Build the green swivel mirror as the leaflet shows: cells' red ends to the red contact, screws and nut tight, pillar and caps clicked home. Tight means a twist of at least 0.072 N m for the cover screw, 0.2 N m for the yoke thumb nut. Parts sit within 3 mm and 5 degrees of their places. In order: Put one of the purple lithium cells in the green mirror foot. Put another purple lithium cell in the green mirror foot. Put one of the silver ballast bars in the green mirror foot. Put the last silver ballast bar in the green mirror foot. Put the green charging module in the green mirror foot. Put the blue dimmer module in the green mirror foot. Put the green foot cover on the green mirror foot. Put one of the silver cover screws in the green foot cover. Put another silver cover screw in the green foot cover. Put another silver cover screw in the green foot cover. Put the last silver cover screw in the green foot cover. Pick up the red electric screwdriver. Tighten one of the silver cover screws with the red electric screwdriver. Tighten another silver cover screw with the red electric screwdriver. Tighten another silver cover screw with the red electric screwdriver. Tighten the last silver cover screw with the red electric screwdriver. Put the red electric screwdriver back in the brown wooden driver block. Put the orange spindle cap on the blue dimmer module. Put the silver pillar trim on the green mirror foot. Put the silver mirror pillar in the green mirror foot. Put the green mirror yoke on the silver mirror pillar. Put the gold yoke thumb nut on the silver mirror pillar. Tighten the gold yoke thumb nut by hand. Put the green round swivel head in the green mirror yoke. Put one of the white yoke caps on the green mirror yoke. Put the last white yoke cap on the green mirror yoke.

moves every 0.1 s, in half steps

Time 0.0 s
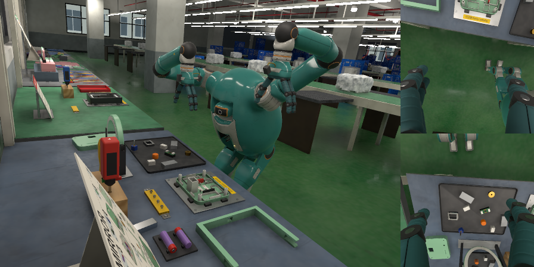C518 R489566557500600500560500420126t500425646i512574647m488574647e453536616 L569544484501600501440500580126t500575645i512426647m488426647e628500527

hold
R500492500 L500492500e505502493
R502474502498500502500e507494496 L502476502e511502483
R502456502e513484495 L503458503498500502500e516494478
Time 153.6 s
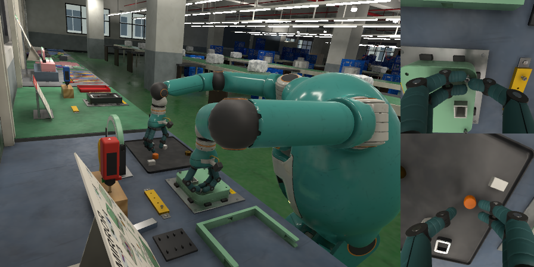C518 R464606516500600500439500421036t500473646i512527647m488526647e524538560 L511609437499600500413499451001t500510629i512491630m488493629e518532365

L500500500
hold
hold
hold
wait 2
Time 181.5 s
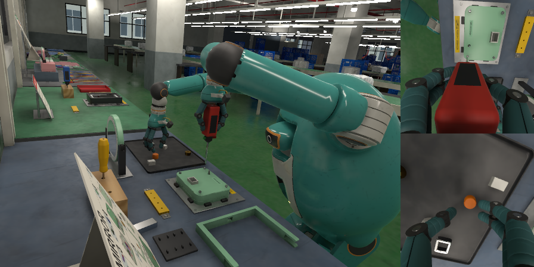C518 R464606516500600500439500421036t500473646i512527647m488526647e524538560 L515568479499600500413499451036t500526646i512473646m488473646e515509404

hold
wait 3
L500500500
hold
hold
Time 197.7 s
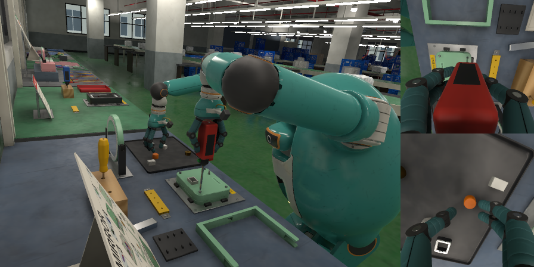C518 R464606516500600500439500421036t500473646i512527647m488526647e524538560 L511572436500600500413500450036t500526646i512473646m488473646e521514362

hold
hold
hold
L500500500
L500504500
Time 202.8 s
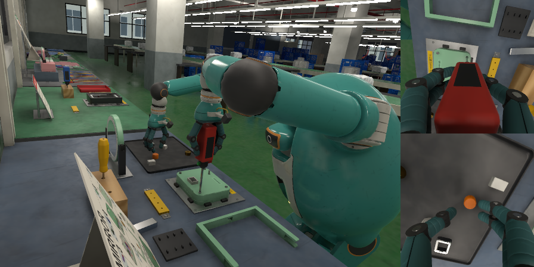C518 R464606516500600500439500421036t500473646i512527647m488526647e524538560 L510574436499600500419499442036t500526646i512473646m488473646e521515362

L502494500
L500496500
hold
hold
L500494500
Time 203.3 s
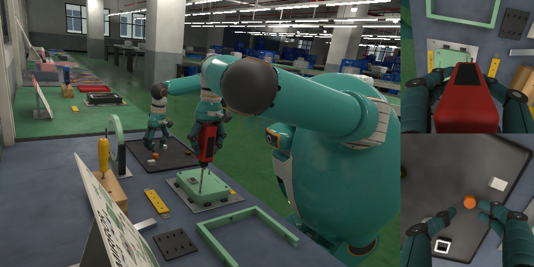C518 R464606516499600500439500421036t500473646i512527647m488526647e525538560 L511573436499600500419499441036t500526646i512473646m488473646e521514362

L498486500
L489476496
L474472491500502500500
L434474479500504500500
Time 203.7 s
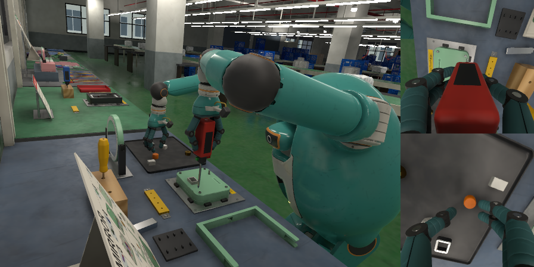C518 R464606516500600500439500421036t500473646i512527647m488526647e524538560 L508569435499600500419499442036t500526646i512473646m488473646e522513362

L397480467500506500500
L379484460500506498500
L375484461500506498500
L373484460500506500500
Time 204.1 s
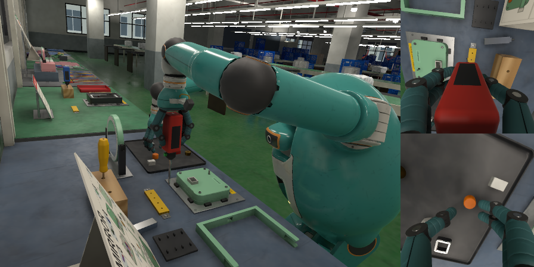C518 R464606516500600500439500421036t500473646i512527647m488526647e524538560 L483565427501600500416501445036t500526646i512473646m488473646e520515364

L377486461500508500500
L389486466500508502500
L400488470500506502500
L413490474498504502500
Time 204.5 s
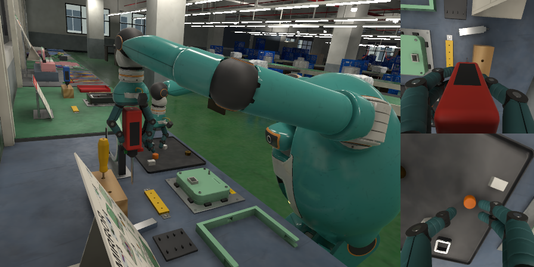C518 R464606516500600500439500421036t500473646i512527647m488526647e524538560 L458562419502600501414502450036t500526646i512473646m488473646e516516375

L428496478498504502500
L452498488
L478500494
hold
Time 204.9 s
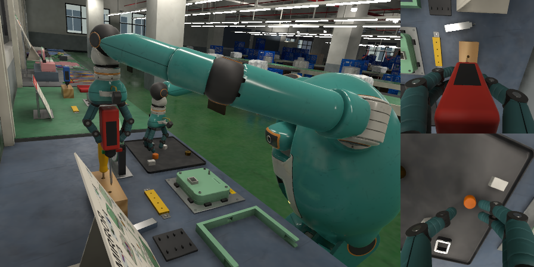C518 R464606516500600500439500421036t500473646i512527647m488526647e524538560 L447562416502600501413502451036t500526646i512473646m488473646e514516387

hold
hold
L500510500498500502500
L500520500
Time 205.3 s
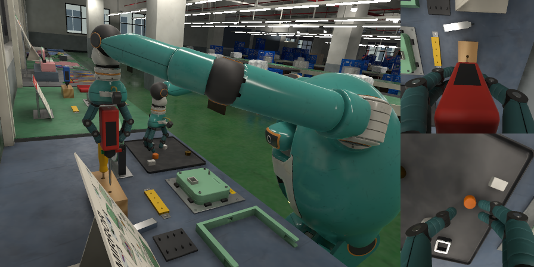C518 R464606516500600500439500421036t500473646i512527647m488526647e524538560 L447563416500600500413501451036t500526646i512473646m488473646e514516386

L502526498498500502500
L502526500
L500534500
L500544500
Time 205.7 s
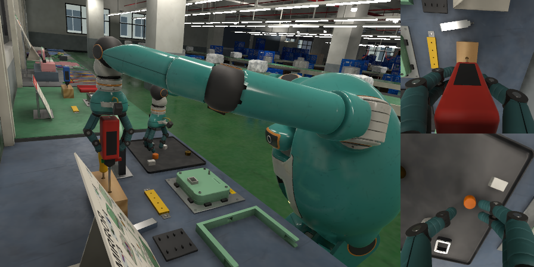C518 R464606516500600500439500421036t500473646i512527647m488526647e524538560 L447570416499600500413499451036t500526646i512473646m488473646e514520383

L500552500
L500572498t500473488i500521494
L499582494
L496530499
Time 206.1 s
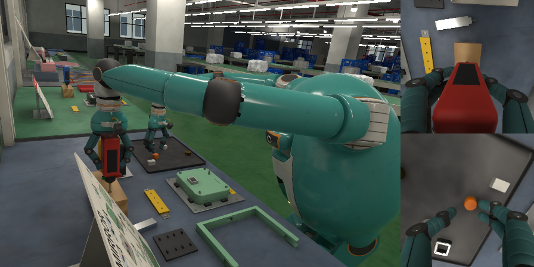C518 R464607516500600500439500421036t500473646i512527647m488526647e524538560 L447582416500600500413500451036t500526645i512473646m488473646e513526381

L502506502
L502506500
L498504500
hold
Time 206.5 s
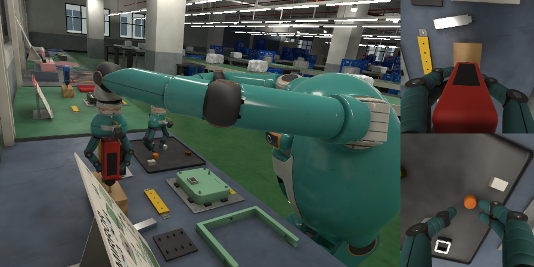C518 R464606516500600500439500421036t500473646i512527647m488526647e525538560 L447583416499600500413500451036t500525645i512472646m488473646e513527381

L500500500
hold
R500502500 L500502500t500480493i500517496m500516496
R499510494 Lt500493498i500506499m500506499
R498518490 Lt500501500i500499500m500499500
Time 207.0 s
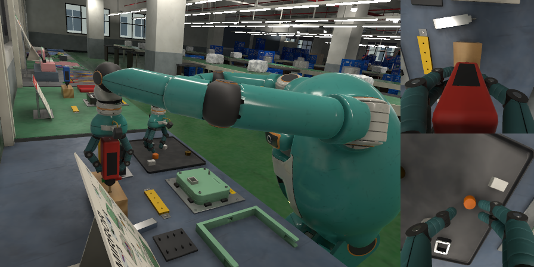C518 R464607516500600500439500421036t500473646i512527647m488526647e524538560 L447583416499600500413500451037t500526645i512472646m488472646e513527381

R498524492 Lt500502500i500498500m500498500
R500526498 Lt500503500i500497500m500497500
R500524500 Lt500503500i500496500m500496500
R500518500 L500496500t500509500i500493500m500492500
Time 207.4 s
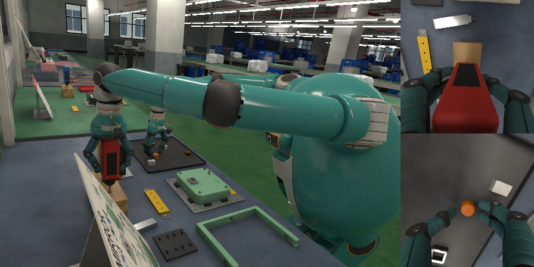C518 R464612515500600500439500421036t500473646i512527647m488526647e524541559 L447584416499600500413499451043t500529645i512469646m488469646e513527381

R500510500 L500474500i500495500m500495500
L500448500
L502420500t500502500
L502402500
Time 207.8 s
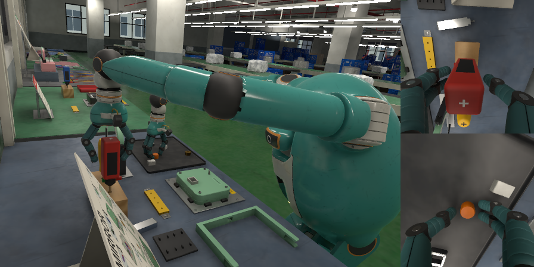C518 R464613515500600500439500421036t500473646i512527647m488526647e524542558 L447573416499600500413499451055t500537645i512464646m488465646e513521382

L500412500
L500438502
L500468502
hold
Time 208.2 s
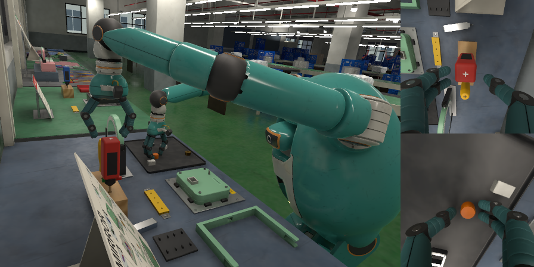C518 R464613515500600500439500421036t500473646i512527647m488526647e524542558 L447558416499600500413499451056t500537645i512464646m488465646e514514386

L500500500
hold
Rt500504500i500495500m500495500
Rt500505500i500494500m500494500
Rt500505500i500494500m500494500
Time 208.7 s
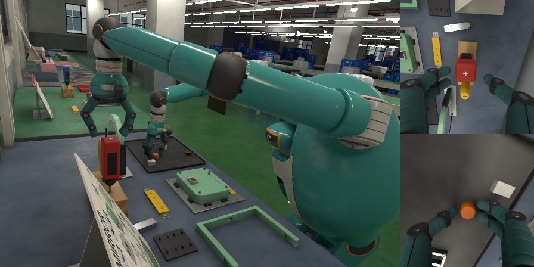C518 R464613515500600500439500421032t500475646i512524647m488524647e524542558 L447558416499600500413499451056t500537645i512464646m488465646e514514386

Rt500505500i500494500m500494500
Rt500505500i500494500m500494500
Rt500505500i500494500m500494500
Rt500505500i500494500m500494500
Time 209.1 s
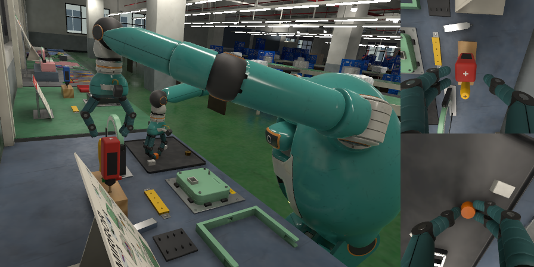C518 R464613515500600500439500421019t500481646i512518647m488517647e524542558 L447558416499600500413499451056t500537645i512464646m488465646e514514386

Rt500502499i500498499m500498499
Rt500507497i500495497m500494497
Rt500513495i500491496m500490496
Rt500516493i500488495m500488495
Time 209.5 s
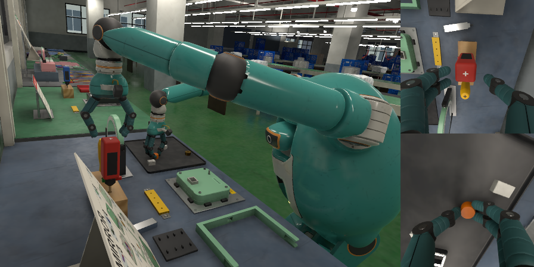C518 R464613515500600500439500421016t500482645i512515646m488515647e524542558 L447559416499600500413499451056t500537645i512464646m488465646e514514386

Ri500489496
hold
Rt500514494i500488496
hold
Lt500496500i500504500m500504500
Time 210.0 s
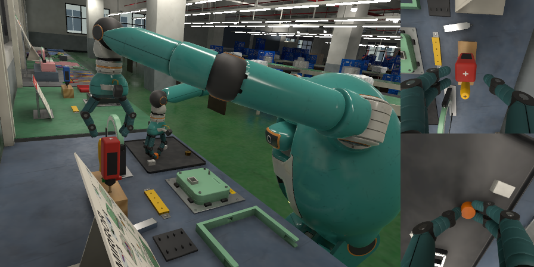C518 R464613515500600500439500421015t500483645i512515646m488515647e524542558 L447558416499600500413499451056t500537645i512464646m488465646e514514386

R500494500 Lt500493500i500506500m500506500
R500486500 Lt500493499
R503476495500498500500 Lt500498500i500502500m500502500
R514470489500492500500 Lt500495500i500505500m500504500
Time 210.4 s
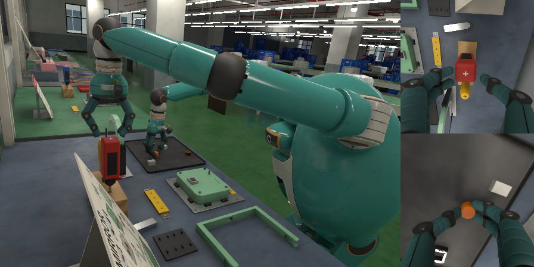C518 R464611514500600500439500421015t500483645i512515646m488515647e524540559 L447558416499600500413499451044t500531645i512469646m488470646e514514386

R542466465500478500500 Lm500505500
R569464440500462498500 Li500505500
R585464429500454498500e503476505 Lt500491498i500508499m500507499
R590466424500452498500 Lt500500501i500501500m500501500
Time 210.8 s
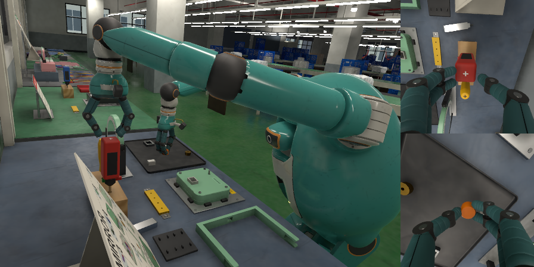C518 R475604505500600500457500410015t500483645i512515646m488515647e525536561 L447558416499600500413499451036t500526645i512474646m488474646e514514386

R590466424500452498500 Lt500501500
R590468424500452498500 Lt500504501
R590466422500452498500
R590466424500452498500
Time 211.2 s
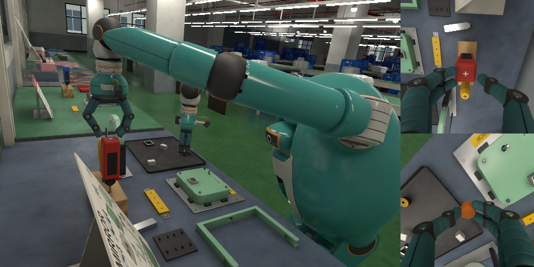C518 R498595487499600500497500400015t500483645i512515646m488515647e523533557 L447559416499600500413499451035t500526645i512475646m488475646e514514386

R589468426500454498500e474482454
R584470431500456498500
R564480446500466498500
R543490462500476498500
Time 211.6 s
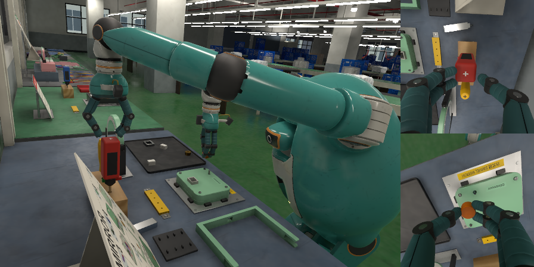C518 R515589472499600500529500404015t500483645i512515646m488515647e517530547 L447558416499600500413499451035t500527645i512475646m488475646e514514386

R523496481
R507500494500496500500
R500500500
hold
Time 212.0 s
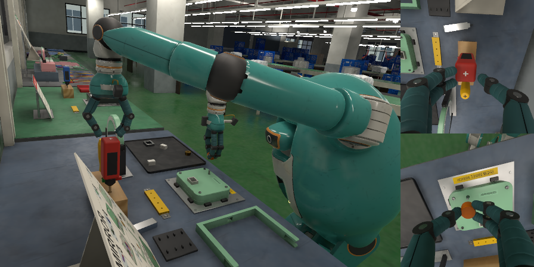C518 R518589470499600500534500406015t500483645i512515646m488515647e516530544 L447558416499600500413499451035t500527645i512475646m488475646e514514386

R500504500
R500520502
R502538502
R502544502
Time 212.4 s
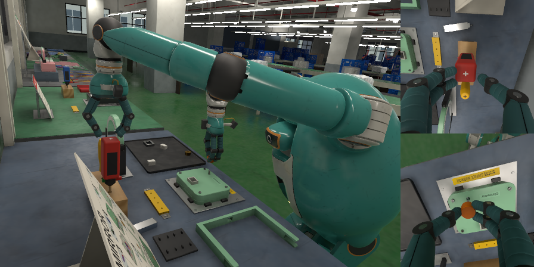C518 R518591470500600500534500406015t500483645i512515646m488515647e516533545 L447558416499600500413499451035t500527645i512475646m488475646e514514386

R500542500
R500532500
R500520500
R500510500
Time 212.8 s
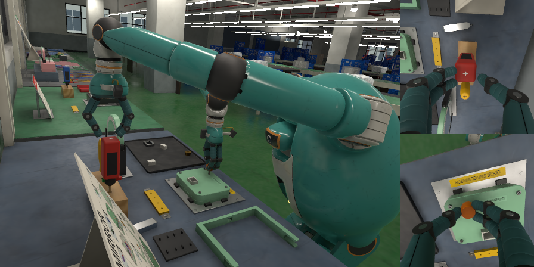C518 R519600470500600500534500406015t500483645i512515646m488515647e516537544 L447558416499600500413499451035t500527645i512475646m488475646e514514386

hold
hold
hold
R500502500
R500506500
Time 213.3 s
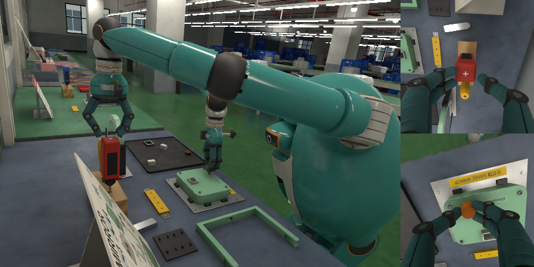C518 R518601470500600500534500406015t500483645i512515646m488515647e516538544 L447558416499600500413499451035t500527645i512475646m488475646e514514386

R500508500
R500510500
R500510500
R500510500
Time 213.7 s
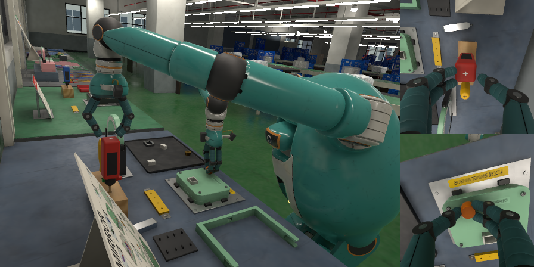C518 R518603470500600500534500406015t500483645i512515646m488515647e516539544 L447558416499600500413499451035t500527645i512475646m488475646e514514386

R500510500
R500510500
R500512502
R500514502
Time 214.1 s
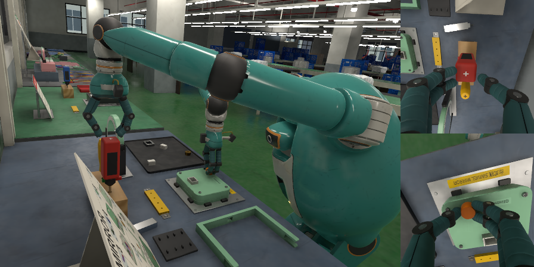C518 R518604470499600500534500406015t500483645i512515646m488515646e516540545 L447558416499600500413499451035t500527645i512475646m488475646e514514386

R500514502
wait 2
R500506502t500507498i500495499m500494499
R500502502t500501500i500500501m500500501
R500502502t500499500i500501500m500501500
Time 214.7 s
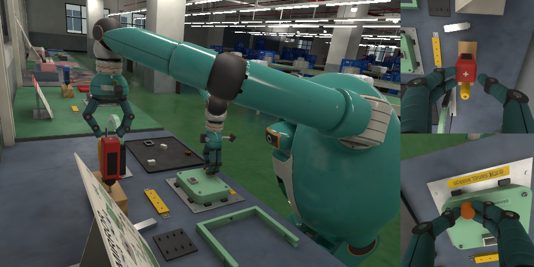C518 R518604470500600500534500406016t500482645i512515647m488516646e516540545 L447559416499600500413499451035t500527645i512475646m488475646e514514386

R500498502t500497500i500502500m500502500
R500476500t500496499i500504499m500503499
R495452505500502500500t500492500i500510500m500509500
R471450535500518500500t500489500i500513500m500513500
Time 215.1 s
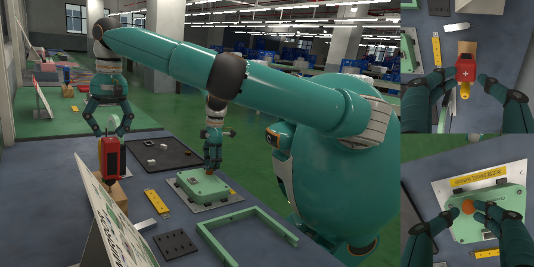C518 R518598470500600500534500406025t500477645i512520646m488519646e516537545 L447558416499600500413499451035t500527645i512475646m488475646e514514386

R443466569500534500500t500492500i500510500
R423488592500542500500t500495500m500506500e540478575
R417508599500548500500i500502500e544488570
R415518602500550500500e541496559
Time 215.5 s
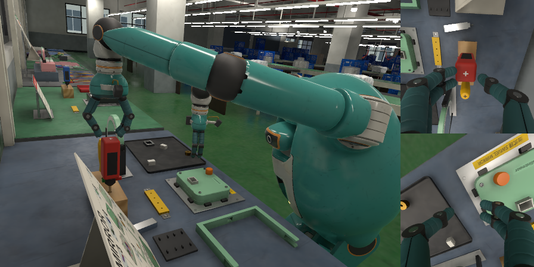C518 R503595488500600500504500400043t500469645i512530646m488530646e524532560 L447559416499600500413499451035t500527645i512475646m488475646e514514386

R413518602500550500500
R415518602500548502500
R415518602500548502500
R417518601502548502500
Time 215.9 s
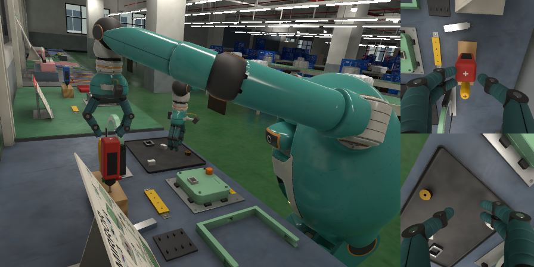C518 R484599511500600499466499406044t500469645i512530646m488530646e531533569 L447558416499600500413499451035t500527645i512475646m488475646e514514386

R415516602502550502500
R415516602500550502500
R415516602500548502500e489508488
R417516599502548502500e479510476
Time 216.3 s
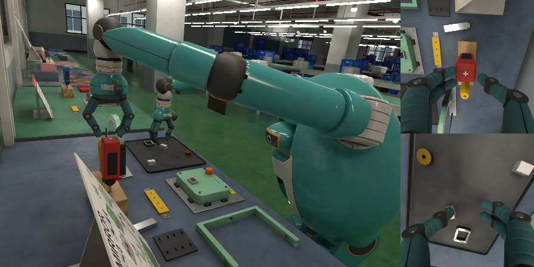C518 R465603534500600499434500425044t500469645i512530646m488530646e531535568 L447558416499600500413499451035t500527645i512475646m488475646e514514386

R420516595502546502500e472516465
R438518574502536502500e472518463
R455512548502524502500
R476508523500512502500
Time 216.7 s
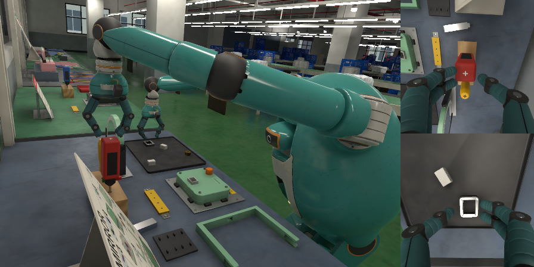C518 R452606550501600499415501447044t500469645i512530646m488530646e525539560 L447558416499600500413499451035t500527645i512475646m488475646e514514386

hold
R500500500502500502500
hold
hold
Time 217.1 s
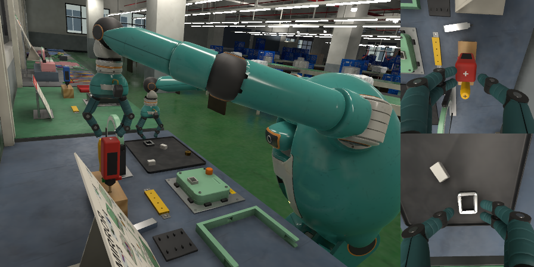C518 R451607551500600500415500448044t500469645i512530646m488530646e524539560 L447558416499600500413499451035t500527645i512475646m488475646e514514386

hold
hold
R498522498t500495500i500505500m500505500
R496540499
R498538498
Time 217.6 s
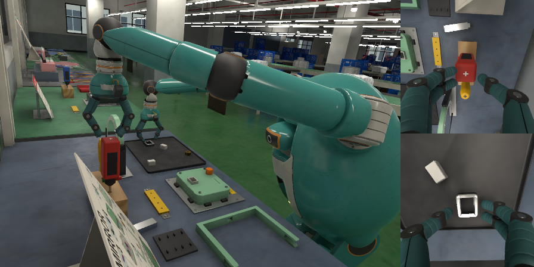C518 R450611551500600500415500448050t500466645i512533646m488533646e524541559 L447558416499600500413499451035t500527645i512475646m488475646e514514386

R498524498
R500512500
hold
hold
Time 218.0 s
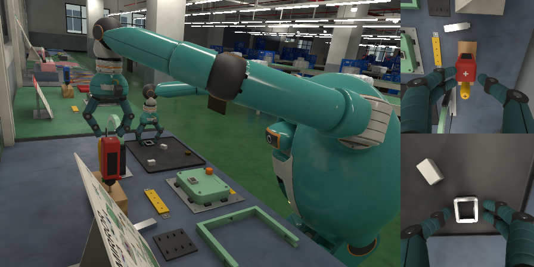C518 R450614551500600500415500448053t500464645i512534646m488534646e523543558 L447558416499600500413499451035t500527645i512475646m488475646e514514386

Rt500504500i500495500m500495500
hold
Rt500504500
Rt500504500i500495500m500495500
